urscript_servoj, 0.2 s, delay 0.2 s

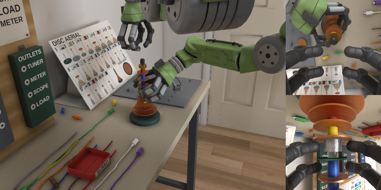R joints 7 11 16 59 86 -90 -150, 598 -51 105, 31 80 -51, -93 36 0, 37, tips 18 -27 131, 18 26 130, -18 26 130, -18 -26 130. L joints -26 42 31 35 52 -137 5, 608 -64 260, 0 -1 -100, -29 96 0, 29, tips 18 22 130, 18 -22 130, -18 -22 130, -18 22 130. Torso joints 809. Base. Camera -74 488 520, 69 -57 -44, -65 -76 -4
servoj([0.1212, 0.1848, 0.2788, 1.0272, 1.4947, -1.5639, -2.6252]) # right
rq_move(180) # right
set_thumb([0.018, -0.027, 0.131]) # right
set_index([0.018, 0.026, 0.130]) # right
set_middle([-0.018, 0.026, 0.130]) # right
set_ring([-0.018, -0.026, 0.130]) # right
servoj([-0.4584, 0.7341, 0.5349, 0.6100, 0.9126, -2.3953, 0.0952]) # left
rq_move(197) # left
set_thumb([0.018, 0.022, 0.130]) # left
set_index([0.018, -0.022, 0.130]) # left
set_middle([-0.018, -0.022, 0.130]) # left
set_ring([-0.018, 0.022, 0.130]) # left
set_torso([0.809])
set_base([0.000, 0.000, 0.0000])

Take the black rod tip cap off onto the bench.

rq_move(208) # right
set_thumb([0.018, -0.020, 0.131]) # right
set_index([0.018, 0.018, 0.130]) # right
set_middle([-0.018, 0.018, 0.130]) # right
set_ring([-0.018, -0.019, 0.130]) # right
set_thumb([0.018, 0.023, 0.130]) # left
set_index([0.018, -0.023, 0.130]) # left
set_middle([-0.018, -0.023, 0.130]) # left
set_ring([-0.018, 0.023, 0.130]) # left
set_base([0.000, 0.000, 0.0001])
